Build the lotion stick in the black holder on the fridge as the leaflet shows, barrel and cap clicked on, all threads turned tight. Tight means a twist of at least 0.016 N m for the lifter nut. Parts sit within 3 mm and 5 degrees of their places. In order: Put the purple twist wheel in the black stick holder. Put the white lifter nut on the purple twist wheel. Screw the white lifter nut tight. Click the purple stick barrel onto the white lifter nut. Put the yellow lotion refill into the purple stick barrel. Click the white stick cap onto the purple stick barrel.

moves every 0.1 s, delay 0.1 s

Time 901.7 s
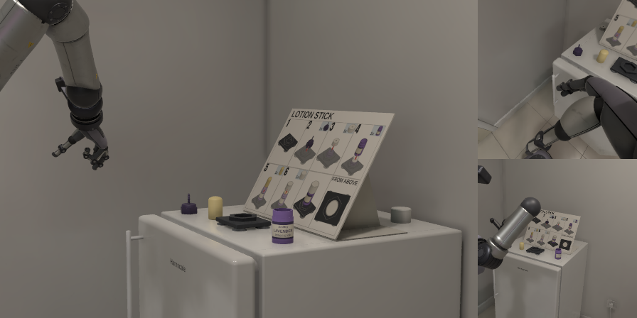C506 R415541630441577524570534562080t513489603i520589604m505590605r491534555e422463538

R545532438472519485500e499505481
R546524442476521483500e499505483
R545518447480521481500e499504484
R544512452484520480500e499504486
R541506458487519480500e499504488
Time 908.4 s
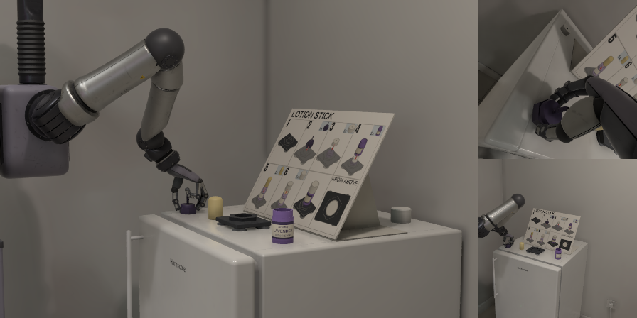C506 R467573703500600500598500520037t513511605i520561606m505562605r491534555e458477646

R508460491500502500500t501514498m500496498
R516450480500505500500i499494499m500495499r500500497e473481452
R527454465500507500500i499493498e471491439
R536467453500509500500m500494499r500500498e474505435
R543484445500510500500i499492499r500500498e478516439
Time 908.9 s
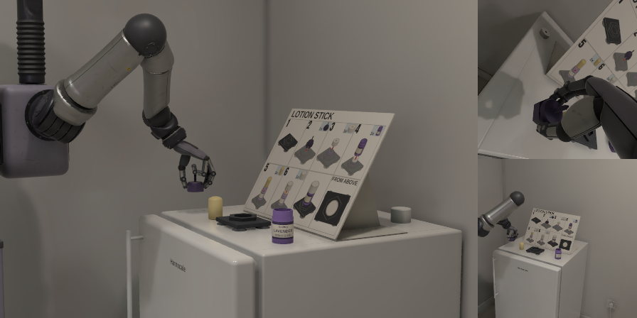C506 R475557693500600500599500513035t513514604i520561605m505562605r491534552e448472626

R546497442499511500500e482523447
R546508442499510500500r500500498
R545515443499510500500
R541519448499508499500r500501498e491512481
R535521455499506499500e495504492
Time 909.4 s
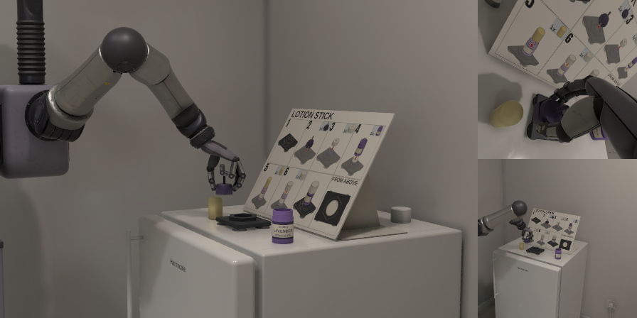C506 R495559669499600501600501499035t513513604i520561606m505562605r491534549e442481608

R525521468e500502498
R515518480r500501498e503501502
R507513490e504500503
hold
hold
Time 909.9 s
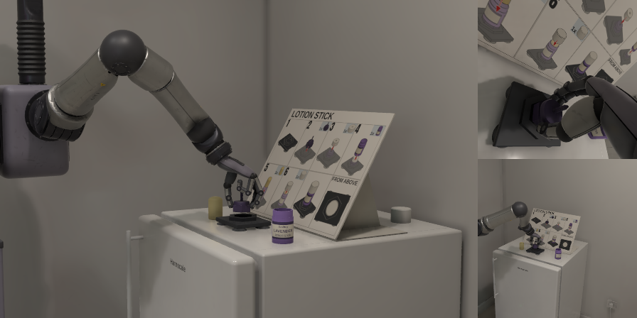C506 R502566660500600500600500496035t513513604i520561606m505562605r491535547e442481608

hold
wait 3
R499498502
hold
hold
hold
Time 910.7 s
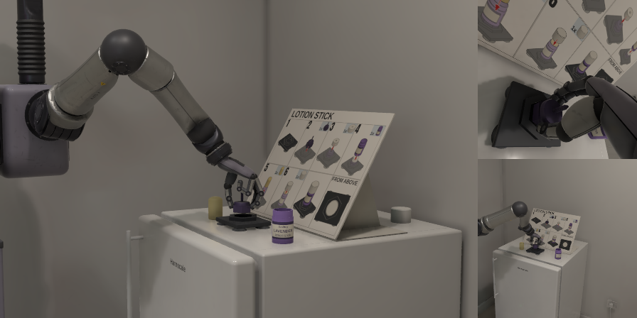C506 R502566660500600500600500496035t513513604i520561606m505562605r491535547e442481608

hold
R500501501501503500500
R501503501502506500500
R501505501
R500506501
R499507501
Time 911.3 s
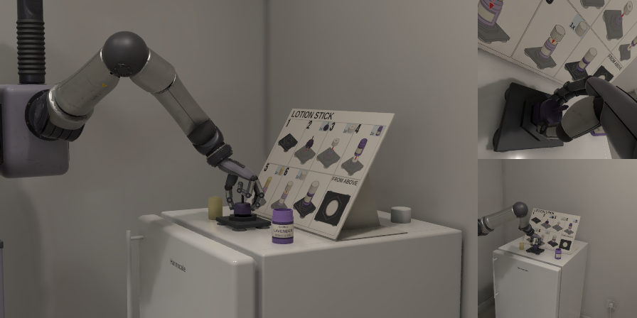C506 R502567660500600502600500491035t513513604i520561606m505562605r491535547e443482609

R499506500
R499505500
R499504501
R499503501
hold
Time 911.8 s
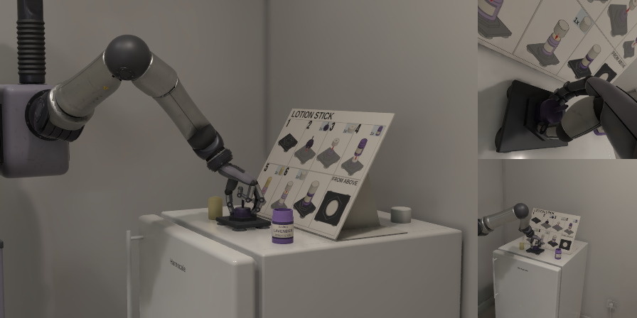C506 R502570660500600502600500491035t512513604i520561606m505562605r491535547e444484609

hold
Rt501509499i499494499m500496499r500501500
R499498501t500503500i500498500m500499500
R499495501t500499500i500501500m500501500r500499500
R499491501t500498500i500502500m500502500r500499500
R499482501t500497500i500503500m500503500
R499472502t500496500i500504500m500504500
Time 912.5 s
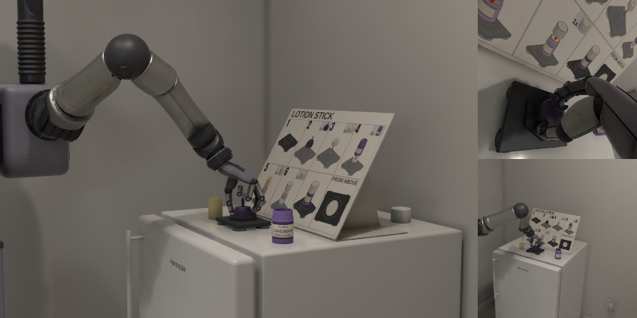C506 R502567661500600502600500491040t512511604i520563606m505564606r491535547e443482609

R500461512499498500500t500492500i500511500m500510500r500499504
R501454527498496500500t500495500i500510499m500508500r500500505
R501457549497493500500i500507499r500500506
R500464568496490501500t501499500r500500505
R495470580499488501500e517481550
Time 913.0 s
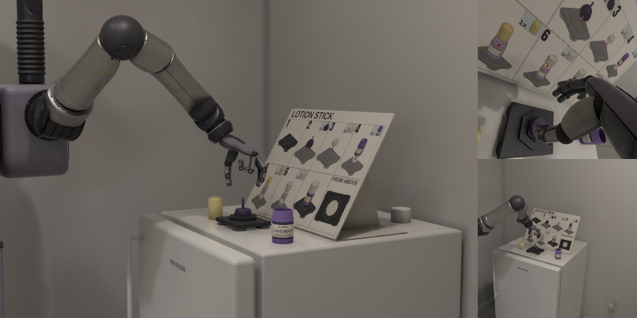C506 R502551673500600499600500497055t512505605i520574605m505573606r491535553e443471618

R491473584501486501500r500499502e515485549
R490477585499482500500e513488551
R492482586495477499500e513491559
R499492588492476498500i500499500e516498569
R508503587492479498500e518509574
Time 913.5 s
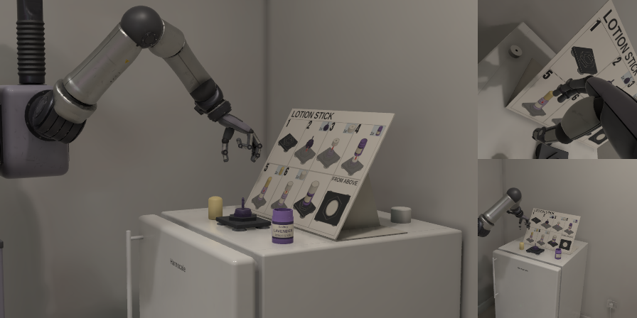C506 R500542709501600494597500524056t513505605i520574605m505573606r491534555e449466643

R523516580494487498500e521523574
R537527570498496499500e523537570
R551535553503505500500e524549561
R559540538507512501500e522558551
R558540522509515501500e518559539
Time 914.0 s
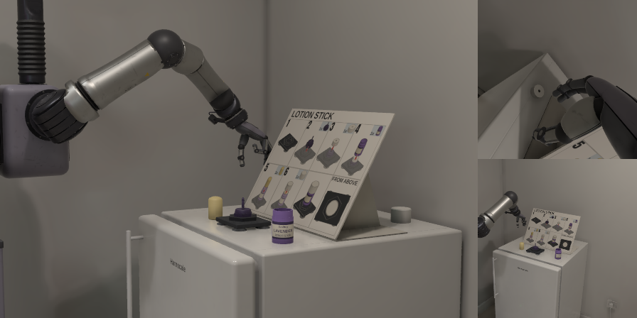C506 R515553737501600491596502529056t513505605i520573605m505573606r491534555e458481671

R551538512508515500500e513557530
R537531504506512499500e508544521
R524525501504509499500
R513515499
hold
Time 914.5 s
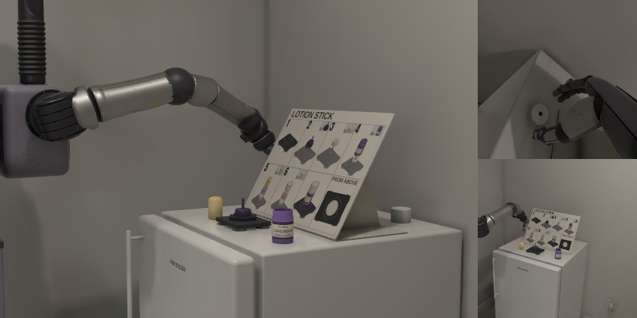C506 R529566741498600499599502513056t513505605i520573605m505573606r491534555e461499681

hold
hold
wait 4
R499498499
hold
hold
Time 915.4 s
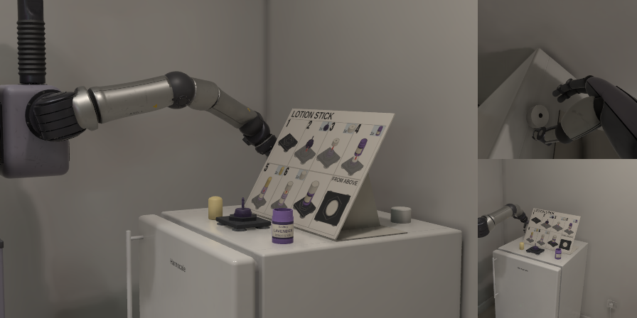C506 R530567740499600500599501513056t513505605i520573605m505573606r491534555e461500681

hold
hold
R499504499501500499500t500505500i500494500m500495500
R499510499
R499517499t500505500i500494500m500495500
R499520499t500504500i500495500m500495500
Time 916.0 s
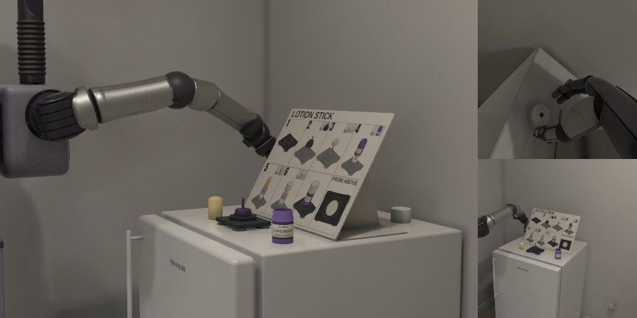C506 R530569740500600500599500513046t513509605i520568605m505569606r491534555e462501681

R499518499t500504500i500495500m500495500
R498513500t500504500i500495500m500494500
R498507500t500504500i500495500m500494500
Rt500504500i500495500m500494500
Rt500504500i500495500m500494500
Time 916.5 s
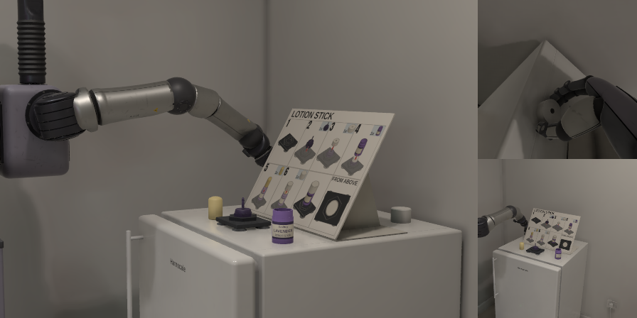C506 R530575740500600500599500513033t513514605i520560605m505561606r491534555e462504682

Rt500504500i500495500m500494500
Rt499500500i500498500m500499500
R499497500t500505499m500498499
R498489500500499499500t500510498i499498499m500497498r500500498
R496478501499495499500t501514498i499496499m500495498
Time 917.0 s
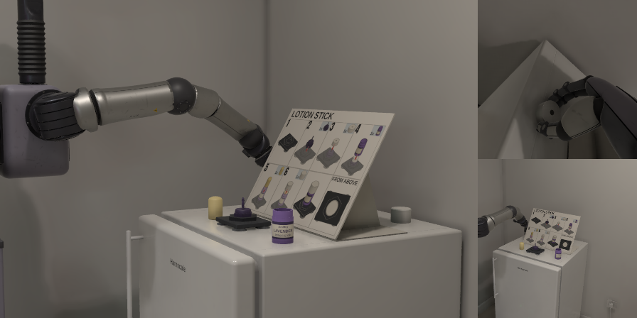C506 R530574740500600500599500513030t513515604i520558605m505558606r491534555e462503682

R489468502498483499500t501512498i499495499m500494498r500500497
R482463503496469499500t501512498i499494499m500493498
R476465502495459498500r500500498e506475460
R472468500496454498500r500500498e507482455
R470472495498452499500
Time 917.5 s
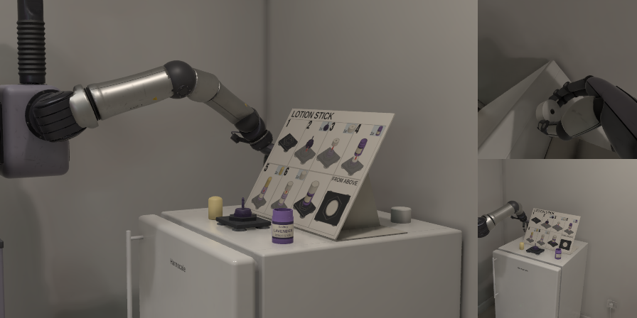C506 R523561740503600496585500552029t513517604i520558605m506558605r491534551e463493670

R468472489500451500500r500500498
R466472480502451502500
R465472471503452504500r500501498
R466473457503452507500
R468475445502453508500
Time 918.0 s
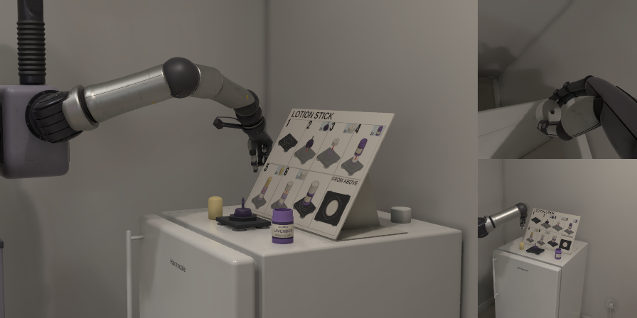C506 R510550731502600499532500595029t513517604i520558605m506558605r491534549e466495646

R474480433501456507500e495523446
R480486424501459505500r500501499
R488493418500463502500
R493498417500464499500
R494501421501461496500
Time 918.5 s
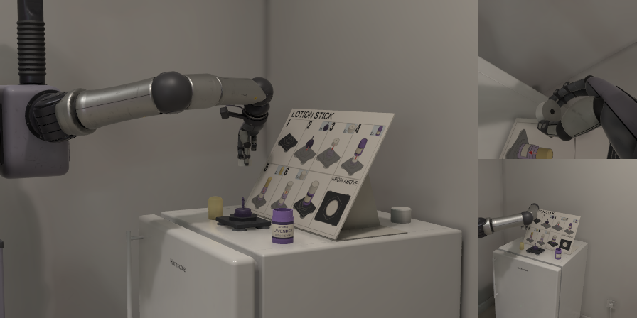C506 R503545700498600500474500597029t513517604i520558605m506558605r491536547e462502625

R492503426502458494500
R492509428502456496500
R494515429501457498500
R497521436498463501500
R499524447497472503500
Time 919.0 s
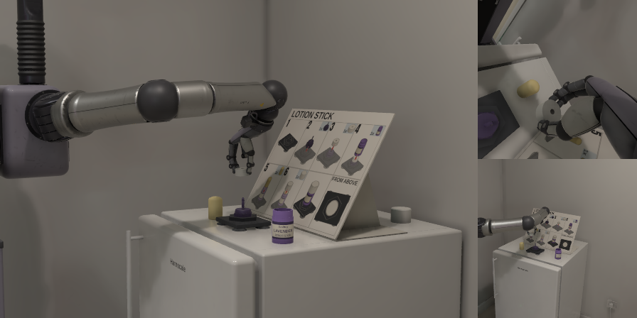C506 R501549670503600504424500565029t513517604i520558605m506558605r491536547e458506616

R499524464496482503500
R499522479497490502500
R499515490
hold
hold
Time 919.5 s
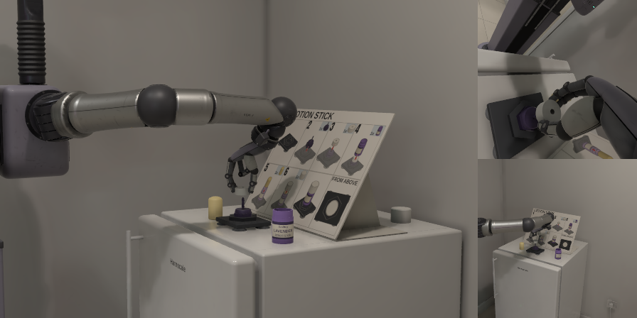C506 R501557660501600501414500551029t513517604i520558605m506558605r491536547e458508616

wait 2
R499501502499500501500
R499502503
R499504503
R499504502
R499504501
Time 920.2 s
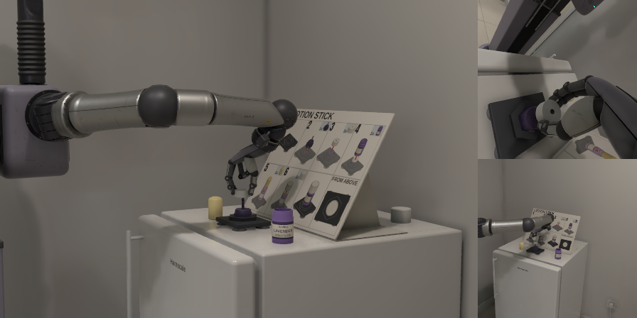C506 R501558661500600500414500551029t513517604i520558605m506558605r491536547e459508617

R499503501500502500500
R499502501500511500500e497505493
R499501500500524500500
R500501500499541499500
R500501500499555499500
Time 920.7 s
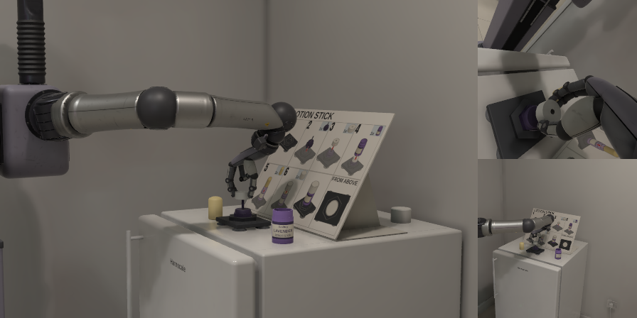C506 R501559661500600500423500564029t513516604i520558605m506558605r491536547e456510612

R500501501500563500500
R500501501501566500500
R500501501501567500500
R500501500501568499500
R500501500501568499500
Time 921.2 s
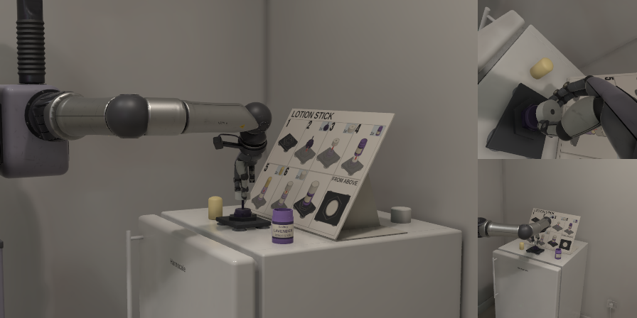C506 R502560661500600498503502600028t513516604i520558605m506558605r491536547e441514596

R500501500501567499500
R501501501501566499500
R501501500501565499500
R500501500501565499500
R500501500500566499500
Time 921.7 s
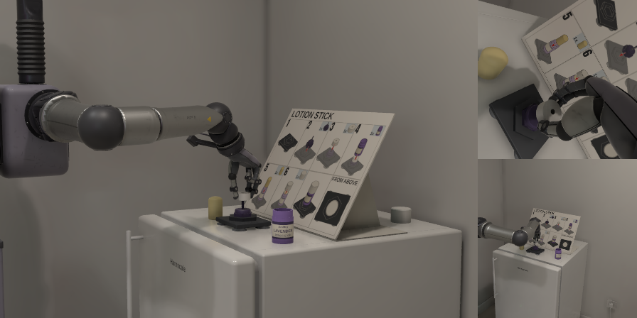C506 R502560661499600499584502555028t513516604i520558605m506558605r491536547e434517592

R500501500500567498500
R500501500499568498500
R500501500499568498500e542485533
R500501500499568499500
R499502500499568499500
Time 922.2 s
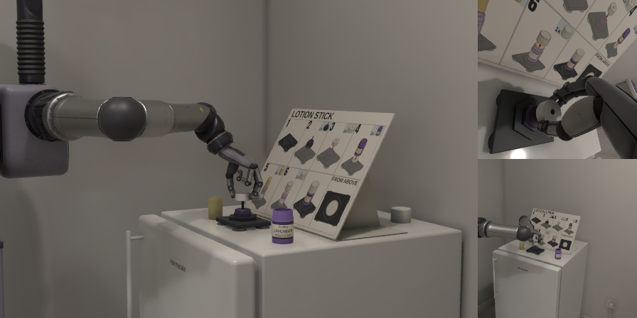C506 R502560660499600500593501463028t513516604i520558605m506558605r491536547e448512602

R499501500499567499500
R498502500499567500500
R498502500499567500500e525479543
R498502501499567500500e520474542
R498501500498565500500e515470540
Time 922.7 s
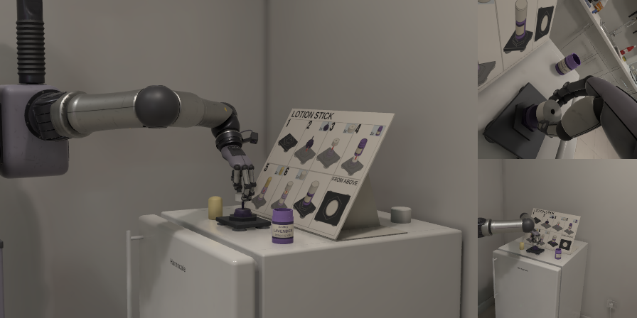C506 R502561660499600501522501402028t513516604i520558605m506558605r491536547e461505620

R499500501498549500500
hold
hold
hold
hold
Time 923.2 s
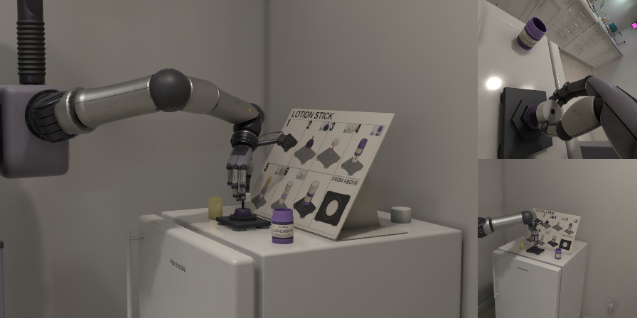C506 R502560660500600499470499405028t513516604i520558605m506558605r491536547e463500627

R499500501500499500500t500509499i500495499m499495499e499495501
R499500502500496500500t500504500i500498500m500498500e499492502
R499499502500490500500t500499500i500501500m500501500e497489500
R500499502500482500500t500498500i500502500m501502500e496487499
R500500501500466500500t500497500i500503500m500503500e491479494
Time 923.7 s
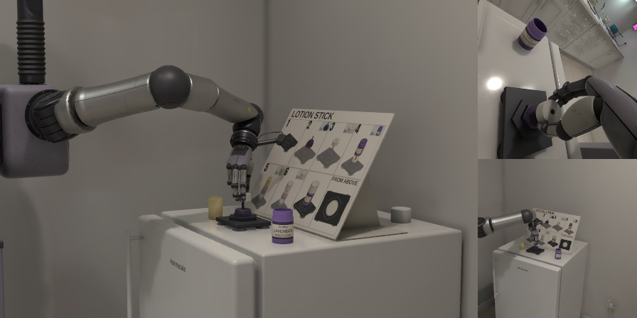C506 R502560660500600499476499403031t513515605i520559606m505559606r491536547e462497628

R500500501500450500500t500496500i500504500m500504500
R499499500500439500500t500497500
R499499500500434500500t500500499i500503500m500503500r500500501
R499499500500433500500t500502500r500499503
R499499501500433500500r500499504e469528445
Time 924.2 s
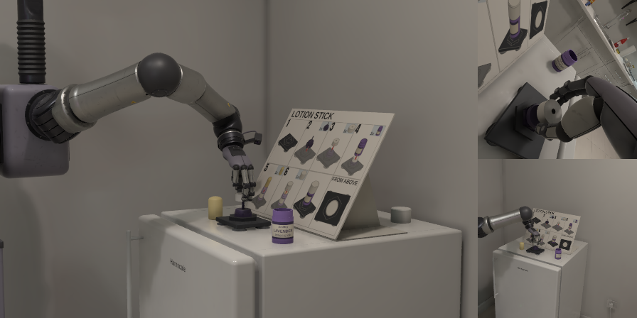C506 R502561660500600500550500414038t513512604i520564606m505564606r491536548e455493616

R498499502500433501500r500499505
R498499502500432500500r500499505
R499499502500432500500
R499500502500432499500e460576469
R499500502500433499500r500500501
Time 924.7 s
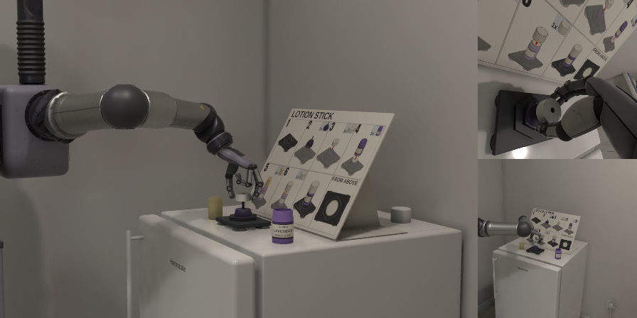C506 R502560660499600500600501494037t513514605i520564606m505564606r491534554e439518595

R500500500500433499500
R500499500500433499500e489519497
R500499500500432499500
R500499501501432499500
R500499501501432500500
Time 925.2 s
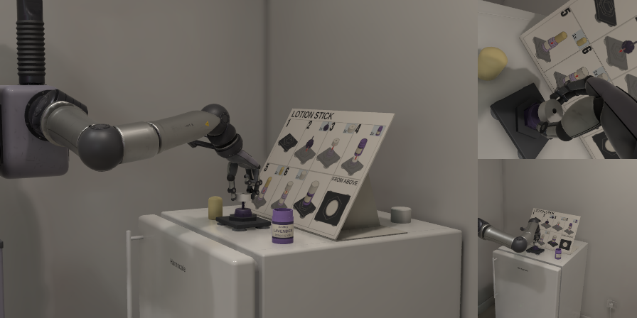C506 R501561660499600499561502580037t513514605i520564606m505564606r491534555e435525593

R500498501501432500500e534440520
R500498500501433500500
R500498502502433500500
R500497503502432500500
R499498504502432500500
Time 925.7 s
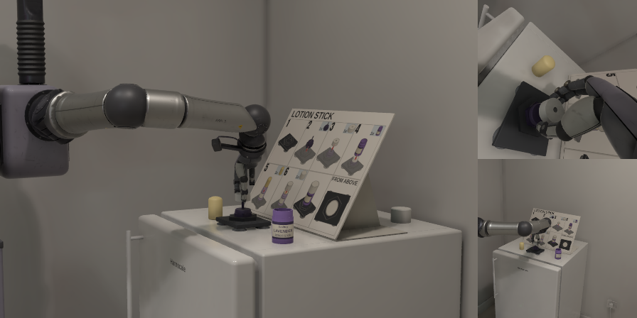C506 R502561660500600498468502595037t513514605i520564606m505564606r491534555e451502607

R499498504502435501500
R498499503501454501500
hold
R498499500500491500500
hold
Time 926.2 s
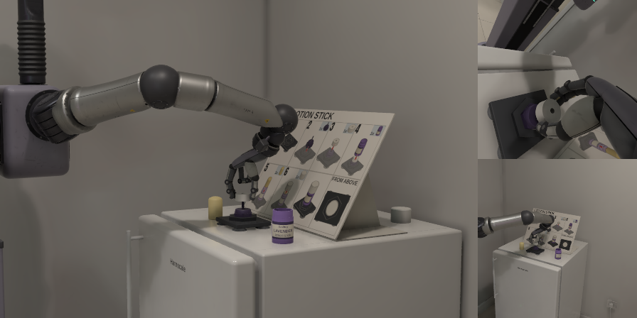C506 R502560661499600500415500552037t513514605i520564606m505564606r491534555e459498621

R499499500
hold
R500500501500502499500t500505500i499494500m500494500
R499499501500503499500
R499499500500507499500t500505500i500494500m500494500
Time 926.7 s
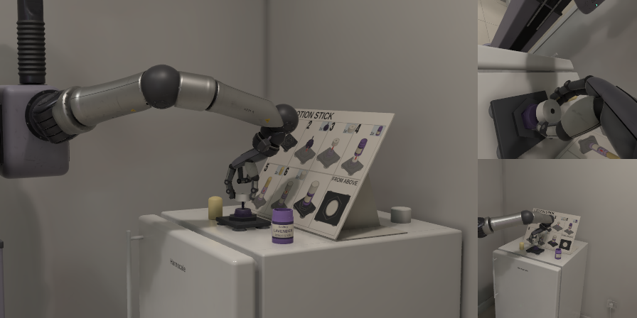C506 R502560661500600500414500551033t513516605i520562606m505562606r491534555e459498621

R499499500500511499500t500501499i500498499m500498499
R500500500500524500500t500506499i500497499m500497499
R500500500500541500500t500511498i499496499m500496498r500500498
R500501500500557500500t501514497i499495499m500495498
R499501499500565499500t501512498m500494498r500500497
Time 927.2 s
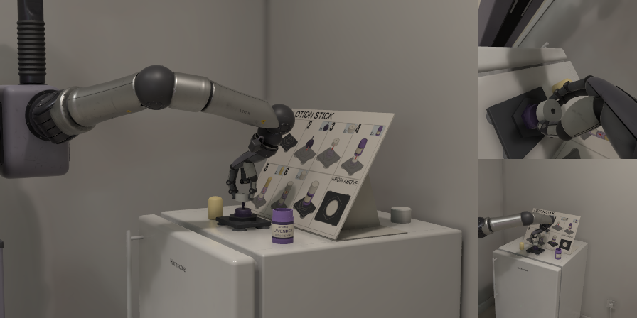C506 R502561660500600499436501577029t513517604i520559605m505560605r491534554e454499611

R498501500501567499500i499493499
R498502503501567500500r500500498e458564455
R499502504502567500500r500500498e461572468
R501501503501568499500e467560480
R501501500500569499500r500500498
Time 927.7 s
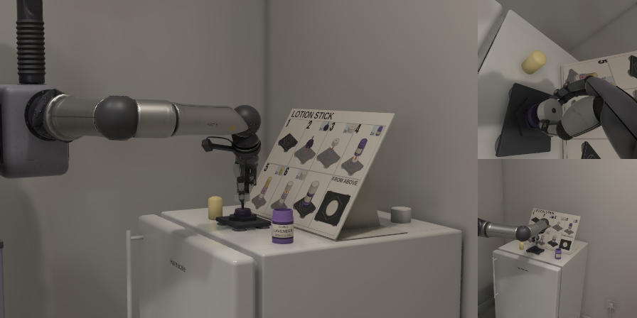C506 R501561661499600499526501596029t512517604i520559605m506559605r491534551e437521594

R500500499500569499500
R500501500500569498500t502512498i500495499r500501498
R500501500500568498500
R500501500500568498500
R500501500500568499500r500501498
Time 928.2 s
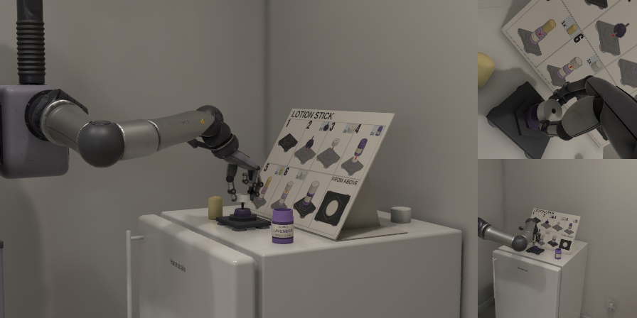C506 R502561661499600500595501531029t512517604i520559605m506559605r491535549e436522593

R500501500500569499500e542434534
R500501499499569499500
R500501499498569499500
R500501499498568500500
R500500500498568500500
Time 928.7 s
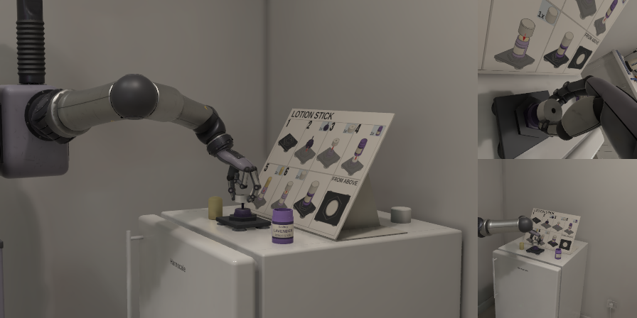C506 R502562660500600501578501437029t513517605i520559605m506559605r491536547e453497611

R499501501499568500500
R499501501499568500500
R498501501499568500500e516486548
R499500501499556500500t503512498i499494499r500501500e510484541
R499500501499535499500
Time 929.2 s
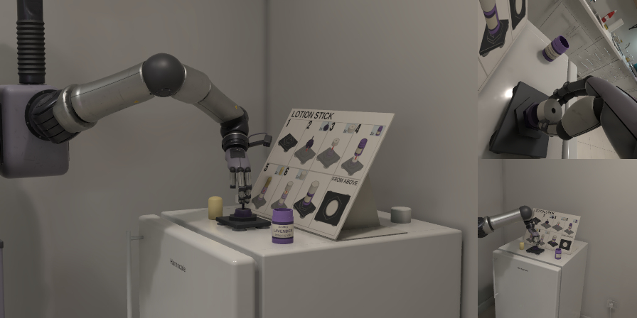C506 R502562660500600500490500400029t513517605i521559605m506559605r491536547e461490631

R500500501
hold
hold
hold
R500499500500497500500t500506499i499497499m500497499e499497501
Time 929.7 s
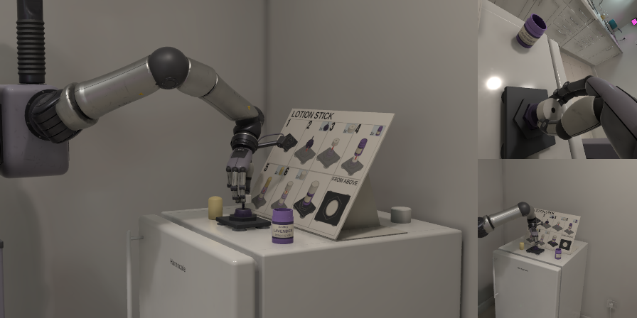C506 R502562660501600499469500405029t514518605i520559606m506559605r491536547e461488634

R500498500500495500500t500499500i500499500m500499500e497493502
R500498500500489500500t500498500i500502500m500502500e496489503
R499499500500482500500t500497500i500503500m500503500
R499499501500465500500t500497500i500504500m500504500
R499499500500450500500m500503500e487490478
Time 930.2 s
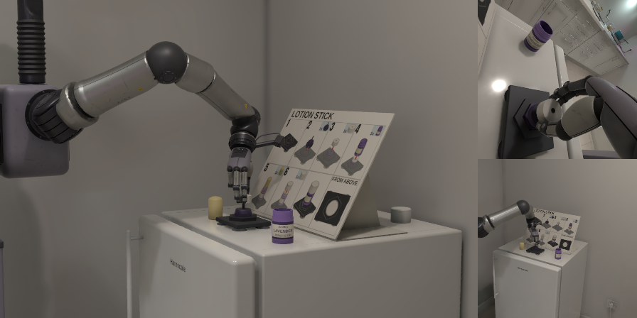C506 R502562660501600500489500401035t514514605i520562606m506562605r491536547e460484634

R499499500500439500500t500499500i500503500m500503500r500499503
R499499501500434500500t499500500r500498505e480499458
R499499501499433500500t499501500r500498505e477510448
R499499502499433500500r500499505
R499499501499433500500r500499504
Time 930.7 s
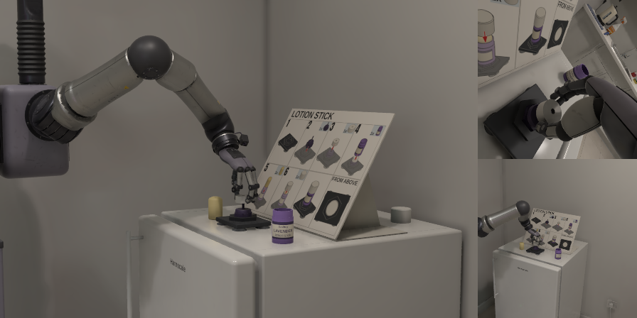C506 R502562660500600500573500432038t513514605i520565606m506565605r491534552e451485616

R499499503499435500500e466522448
R499500504500448499500e472482483
R499500504500465499500r500500501e480450515
R499499501500478500500e486442531
R499498500500483501500e489457528
